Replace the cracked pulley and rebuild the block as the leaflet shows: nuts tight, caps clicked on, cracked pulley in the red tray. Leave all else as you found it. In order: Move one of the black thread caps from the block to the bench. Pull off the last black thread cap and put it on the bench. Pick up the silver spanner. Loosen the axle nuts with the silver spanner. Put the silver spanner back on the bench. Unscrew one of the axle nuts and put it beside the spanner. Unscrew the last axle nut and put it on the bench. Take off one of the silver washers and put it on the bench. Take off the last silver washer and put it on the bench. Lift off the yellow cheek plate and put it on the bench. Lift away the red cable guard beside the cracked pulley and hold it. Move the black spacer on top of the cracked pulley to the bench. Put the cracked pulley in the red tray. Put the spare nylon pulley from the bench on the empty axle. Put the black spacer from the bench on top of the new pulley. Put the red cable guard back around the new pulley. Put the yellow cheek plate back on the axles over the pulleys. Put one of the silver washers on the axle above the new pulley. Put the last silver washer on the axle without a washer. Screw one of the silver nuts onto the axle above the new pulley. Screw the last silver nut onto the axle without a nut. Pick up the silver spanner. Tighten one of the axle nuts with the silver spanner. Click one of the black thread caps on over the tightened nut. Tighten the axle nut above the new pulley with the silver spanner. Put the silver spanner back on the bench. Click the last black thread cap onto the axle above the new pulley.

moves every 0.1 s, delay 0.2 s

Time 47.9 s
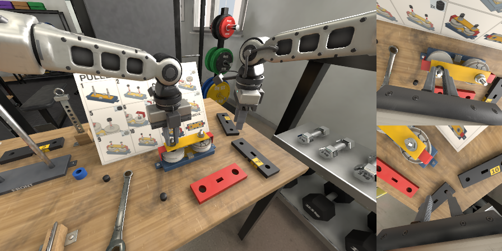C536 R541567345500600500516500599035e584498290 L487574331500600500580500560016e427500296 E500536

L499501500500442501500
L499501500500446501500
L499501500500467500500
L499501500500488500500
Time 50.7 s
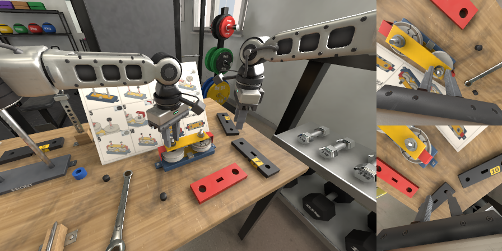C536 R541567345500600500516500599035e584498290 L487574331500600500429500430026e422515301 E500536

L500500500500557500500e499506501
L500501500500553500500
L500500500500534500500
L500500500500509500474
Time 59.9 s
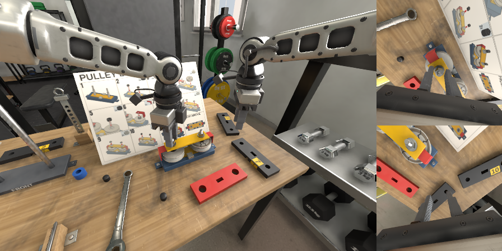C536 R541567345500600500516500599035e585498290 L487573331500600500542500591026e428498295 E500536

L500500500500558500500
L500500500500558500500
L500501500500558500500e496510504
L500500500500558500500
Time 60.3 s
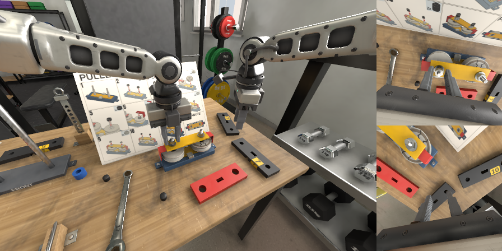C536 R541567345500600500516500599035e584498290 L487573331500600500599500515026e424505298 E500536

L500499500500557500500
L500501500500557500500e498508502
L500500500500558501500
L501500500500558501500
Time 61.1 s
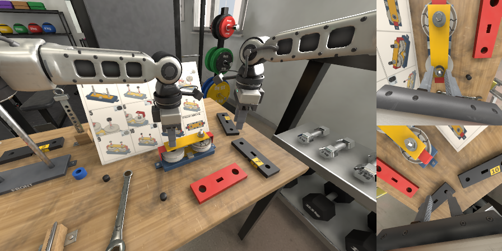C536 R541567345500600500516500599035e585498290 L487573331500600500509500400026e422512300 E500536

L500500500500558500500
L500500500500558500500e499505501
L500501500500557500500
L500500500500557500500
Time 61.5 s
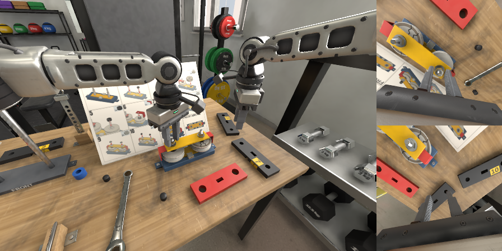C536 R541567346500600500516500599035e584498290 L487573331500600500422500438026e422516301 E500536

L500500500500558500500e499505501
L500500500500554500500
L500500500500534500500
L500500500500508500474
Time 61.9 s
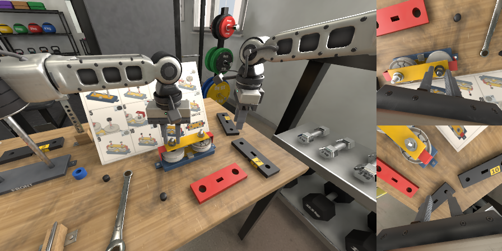C536 R541567345500600500516500599035e584498290 L487573331500600500400500509026e421518302 E500536

L500499500500479500500
L500500500500456500500e500492498
L500500500500446500500
L500500500500445500500
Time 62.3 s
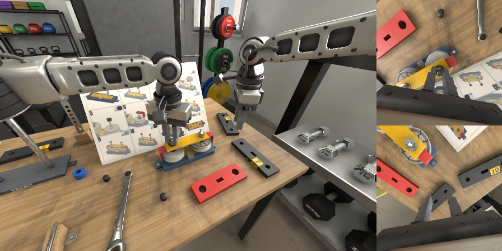C536 R541567345500600500516500599035e585498290 L487574331500600500403500525017e421519302 E500536

L500500500500445500500e502493499
L500500500500444500500
L500500500500444500500
L500500500500445500500e502491498
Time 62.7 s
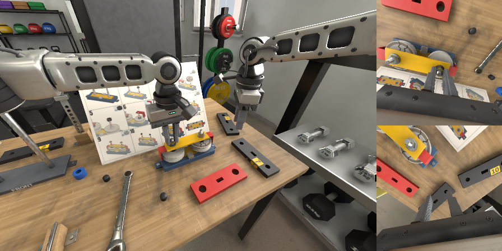C536 R541567345500600500516500599035e584498290 L487573331500600500422500438016e421515301 E500536

L500500500500445500500
L500500500500445500500
L500500500500445500500e502492498
L500500500500444500500
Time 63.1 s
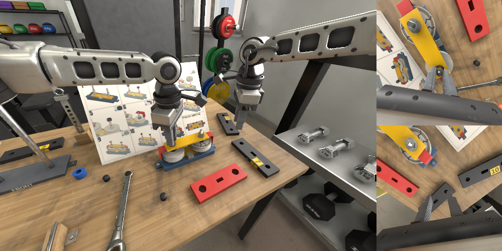C536 R541567345500600500516500599035e584498290 L487573331500600500484500401016e422513300 E500536

L500500500500444500500
L500500500500445500500e503490497
L500500500500445500500
L500500500500445500500
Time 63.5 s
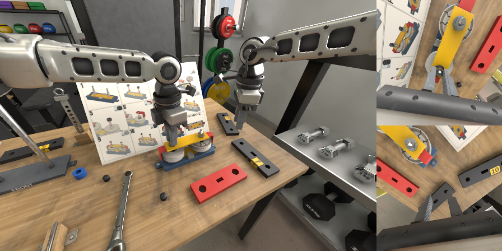C536 R541567345500600500516500599035e584498290 L487573331500600500562500422016e422510299 E500536

L500500500500445500500e504489497
L500500500500445500500
L500500500500444500500
L500500500500444500500e506489496
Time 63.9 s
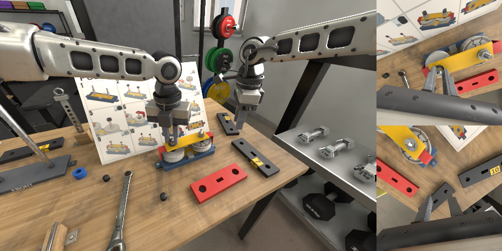C536 R541567345500600500516500599035e584498290 L487573331500600500600500503016e424504298 E500536

L500500500500445500500
L500500500500449500500e506488495
L500500501500468500500
L500500501500489500500
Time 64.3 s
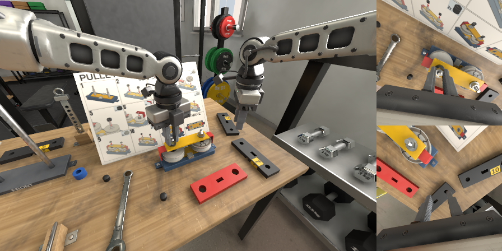C536 R541567345500600500516500599035e584498290 L487573331500600500572500569016e426501296 E500536

hold
hold
L500498500
L500497500
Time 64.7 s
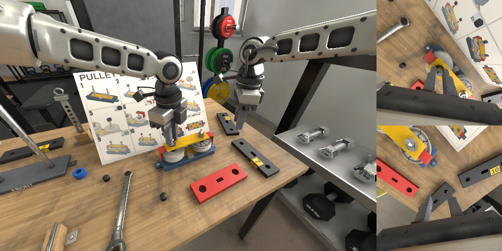C536 R541567345500600500516500599035e584498290 L487573331500600500549500587016e427499296 E500536

hold
hold
hold
R495496499501497500496 L499491500
R488492499501493500500 L500480499500501500500
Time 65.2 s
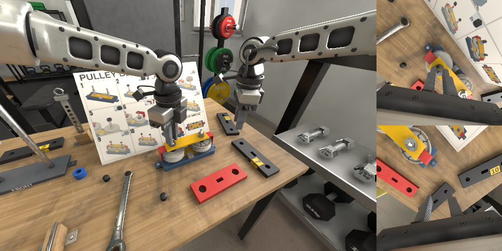C536 R541567345500600500516500599035e584498290 L487573331500600500550500587016e427498295 E500536

R478493497500489500500 L500469497500511500500
R470496496500486500500 L501464492500522500500
R465499496500485500500 L499473477500527500500e490488489
R464499496500484500500 L495487464500528501500
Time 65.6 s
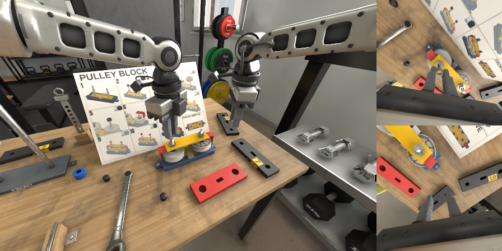C536 R536565345500600500507500600031e582497290 L487565331500600500555500583016e426496294 E500536

R464501496500484500500 L481497465500529501500
R465503496500484500500 L467502472499529500500
R469508497500485500500 L463513479499529500500
R476513498500487500500 L466525485499529500500
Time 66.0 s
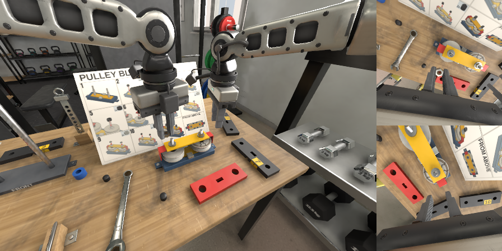C536 R521565343500600500483500598031e572497294 L483557319499600501585500553016e418493289 E500536

R487517499500493501500 L475536490499529500500e475521496
R496518499 L484543493500529500500e485520501
R501515500500500500500 L492546496500529501500
R501511500 L496546499500527501500
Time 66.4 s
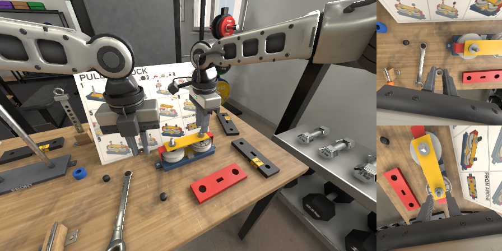C536 R510571342500600500465500594031e566501298 L468569311501600500600499506016e402503285 E500536

L498542500500517500500
R500501500500500500470 L500535499
L500526499
L500517500
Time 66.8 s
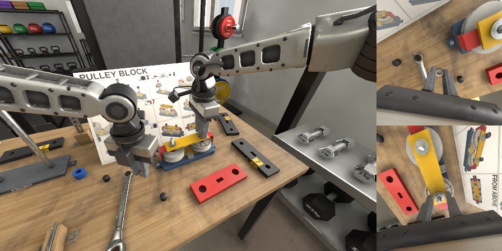C536 R510575342500600500465500594031e565502299 L467586310500600500597500475016e401510289 E500536

L500509500
L500502501500500500514
Le501497500
L500500500
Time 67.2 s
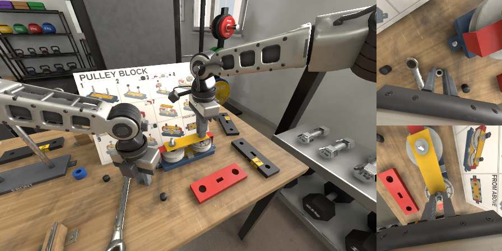C536 R510575342500600500465500594016e565502299 L467595310500600500597500475016e402515291 E500536

hold
hold
hold
R500500500500477500500 L500493500
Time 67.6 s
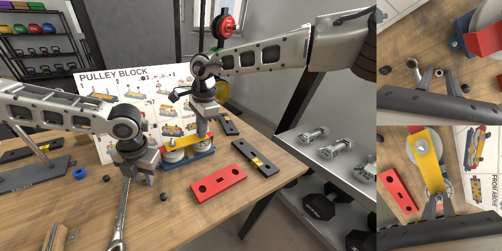C536 R510575342500600500465500594016e565503299 L467595310500600500597500474030e402514291 E500536

R500500500500453500500 L500484500
R500500500500444501500 L500475500
R500500500500444500500e504507502 L500470500500502500500
R500500500500444500500 L500470500500516500500
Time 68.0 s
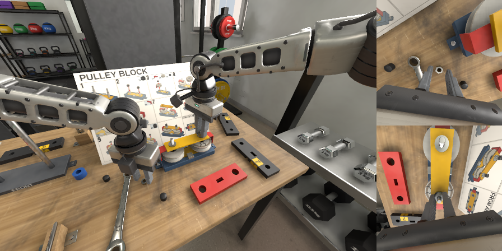C536 R510575342500600500421500561016e567506300 L467588310500600500597500475030e401511289 E500536

R500500500500444500500 L500473500500532500500e497491494
R500500500500444500500 L500476500500538500500e498493495
R500500500500443500500 L500477500500538500500e498495496
R500500500500443500500 L500479500500534500500
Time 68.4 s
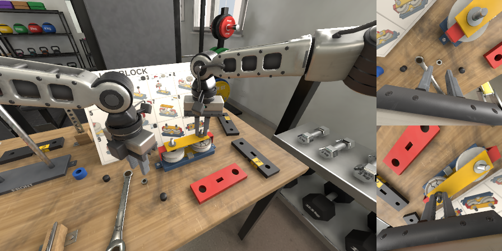C536 R510575342500600500400500492016e568508300 L467578310500600500584500446030e400508287 E500536

R500500500500444500500 L500482500500528500500
R500500500500444500500 L500488500500520501500
R500500500500444500500 L500492500500514501500
R500500500500444500500 L500496500500507500500
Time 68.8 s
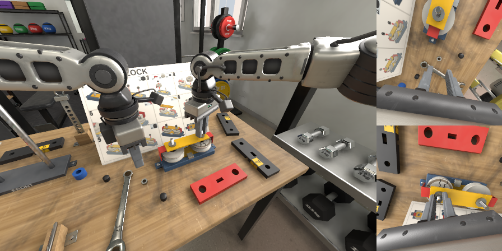C536 R510575342500600500440500420016e570512301 L467569310501600500550500413030e399507285 E500536

R500500500500444500500
R500500500500444500500e500504501 L500500500
R500500500500443500500
R500500500500443500500
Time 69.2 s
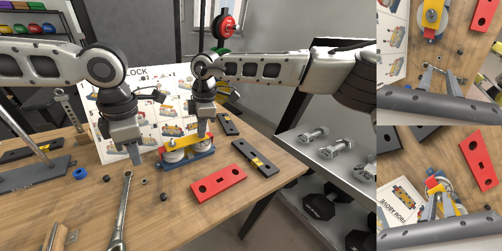C536 R510574342500600500531500405016e571516302 L467567310500600500542500409030e399507285 E500536

R500500500500444500500
R500500500500444500500
R500500500500444499500
R500500500500444499500e498501501
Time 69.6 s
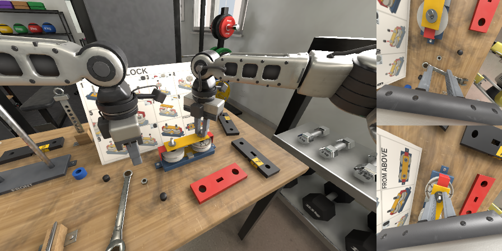C536 R510574342500600500587500451016e571518303 L467567310500600500542500409030e399507285 E500536

R500500500500444500500
R500500500500443500500
R500500500500447500500
R500500500500467500500
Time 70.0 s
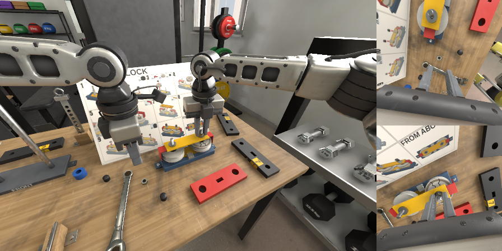C536 R510574342500600500590500543016e571520303 L467567310500600500542500409030e399507285 E500536

R500500500500493500510
R500500500500523500500
R500500500500546500500
R500500500500556500500
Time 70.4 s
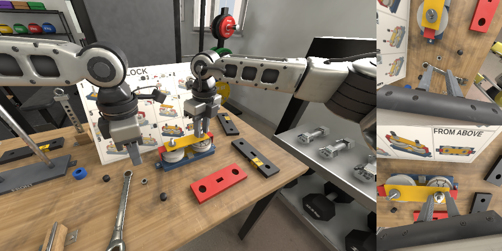C536 R510574342500600500579500562026e571521303 L467567310500600500542500409030e399507285 E500536

R500500500500557500500e498493499
R500500500500558500500
R500500500500558500500
R500500500500558500500
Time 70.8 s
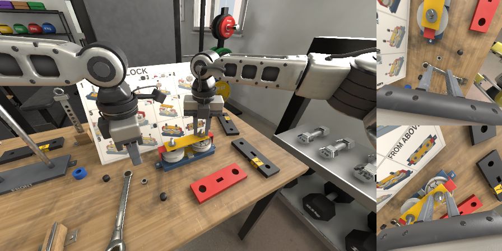C536 R511574342500600500599500484026e571519303 L467567310500600500542500409030e399506285 E500536

R500500500500558500500
R500500500500558500500e499492498
R500500500500558500500
R499500500500558500500
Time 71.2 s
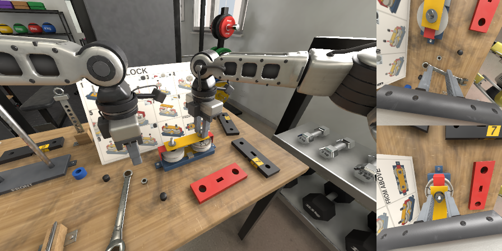C536 R511574342500600500541500409026e570516302 L467567310500600500542500409030e399507285 E500536

R500500500500557500500
R500500500500557500500
R500500500501558500500e498490498
R500500500501558500500
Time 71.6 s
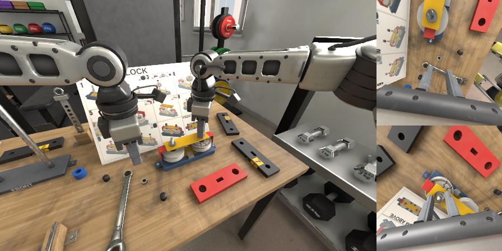C536 R510574342500600499457499410026e570513302 L467567310500600500542500409030e399506285 E500536

R500500500500558500500
R500500500500558500500
R500500500500558500500
R500499500500558500500e496489496
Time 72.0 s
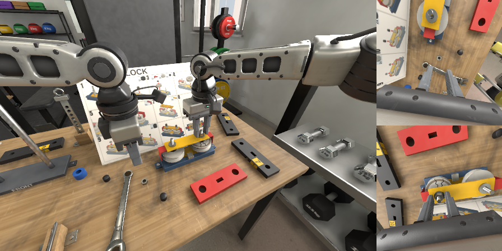C536 R510575342500600500406500465026e569511301 L467567310500600500542500409030e399507285 E500536

R500500500500558500500
R500500500500558500500
R500500500500558500500
R500500500500557500500
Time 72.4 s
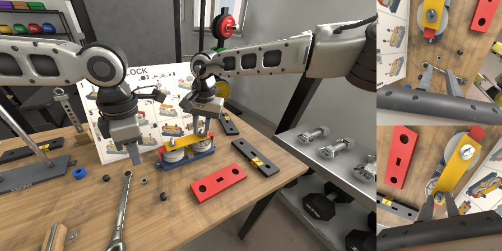C536 R510574342500600500419500558026e567505300 L467567310500600500542500409030e399507285 E500536

R500500500500553500500
R500500500500534500500
R500500500500508500474
R500500500500477500500e501501501
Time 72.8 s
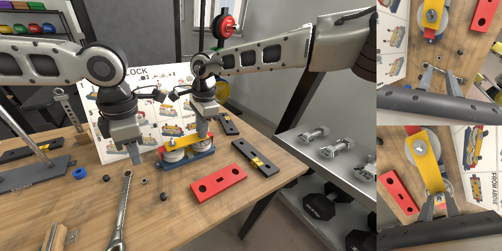C536 R511574342500600500475500597026e566503299 L467567310500600500542500409030e399507285 E500536

R500500501500454500500
R500500500500444500500
R500500500500442500500
R500500500500442500500
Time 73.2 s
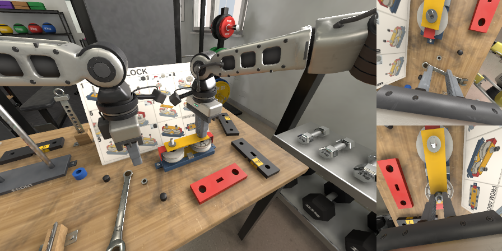C536 R510575342500600500438500578016e566504299 L467567310500600500542500409030e399507286 E500536

R500500500500442500500
R500500500500442500500
R500500500500442500500
R500500500500443500500e502505501
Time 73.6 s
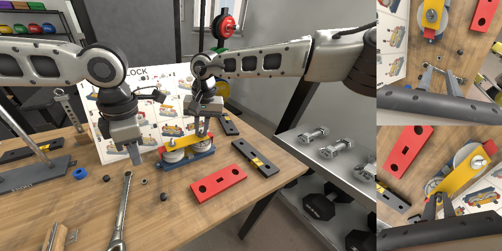C536 R510574342500600500400500502016e568508300 L467567310500600500542500409030e399507285 E500536

R500500500500443500500
R500500500500442500500
R500500500500442500500
R500500500500442500500
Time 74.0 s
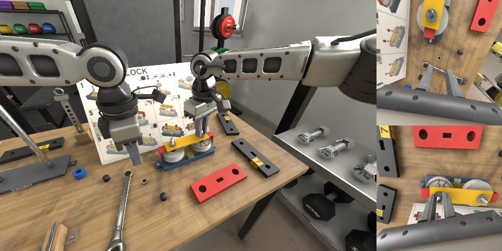C536 R510574342500600500434500425016e570511301 L467567310500600500542500409030e399507285 E500536

R500500500500442500500
R500500500500442500500
R500500500500442500500e500503501
R500500500500442500500
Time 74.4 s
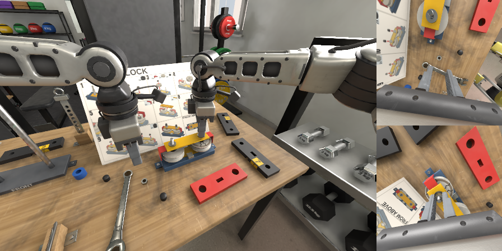C536 R510574342500600500515500401016e571515302 L467567310500600500542500409030e399507285 E500536

R500500500500442500500
R500500500500442500500
R500500500500442500500
R500500500500442500500
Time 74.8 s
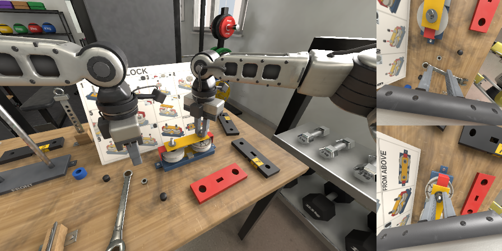C536 R510574342500600500585500448016e571517303 L467567310500600500542500409030e399507285 E500536

R500500500500442500500
R500500500500442500500
R500500500500446500500e499502501
R500500500500467500500
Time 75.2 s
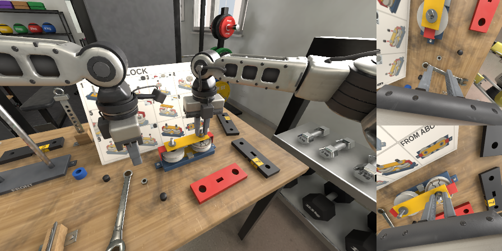C536 R510574342500600500591500542016e572521303 L467567310500600500542500409030e399507285 E500536

R500500500500488499500
hold
R500500500500500500500
R500500500500504500510
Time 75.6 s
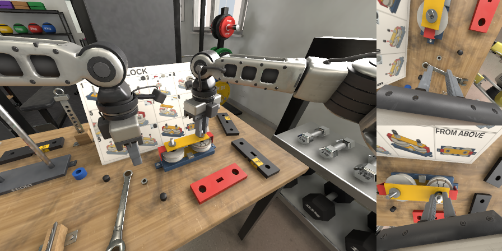C536 R510574342500600500574500567016e571521303 L467567310500600500542500409030e399507285 E500536

R500500500500525500500
R500500500500546500500
R500500500500556500500
R500500500500558500500e499493499
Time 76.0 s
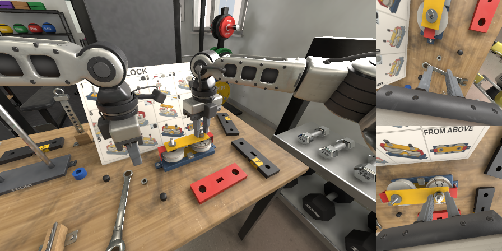C536 R510574342500600500589500547026e571521303 L467567310500600500542500409030e399507285 E500536

R500500500500558500500
R500499500500558500500
R500500500500558500500
R500500500500558500500
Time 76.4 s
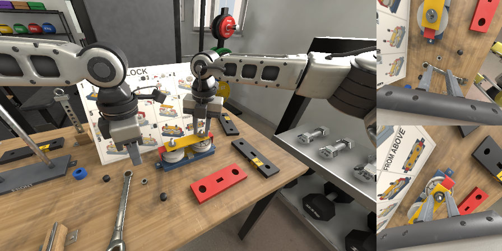C536 R510574342500600500588500453026e571518303 L467567310500600500542500409030e399507285 E500536

R500500500500557500500e499492498
R500500500500557500500
R499499500500558500500
R500500500500558500500
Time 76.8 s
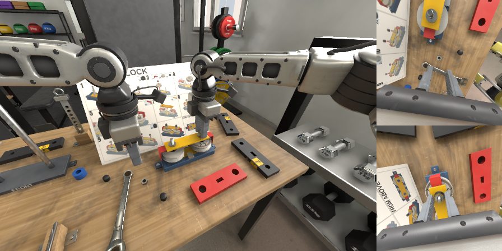C536 R511574342500600500521500402026e571515302 L467567310500600500542500409030e399507285 E500536

R500500500500558500500
R500500500500558500500
R500500500500558500500e498490497
R500500500500558500500
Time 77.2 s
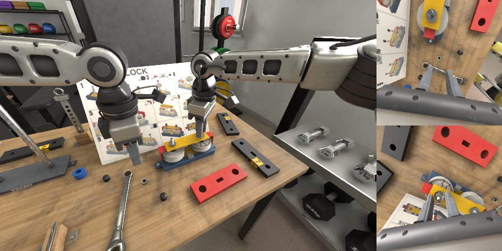C536 R510574342500600500447499415026e570513302 L467567310500600500542500409030e399507285 E500536

R500499500500558499500
R500500500500558500500
R500500500500558500500
R500500500500557500500
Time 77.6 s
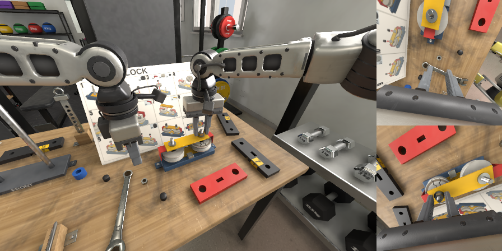C536 R510574342500600500401500486026e569509301 L467567310500600500542500409030e399507285 E500536

R500500500500557500500e494487496
R500500500500558500500
R500500500500558500500
R500500500500554500500
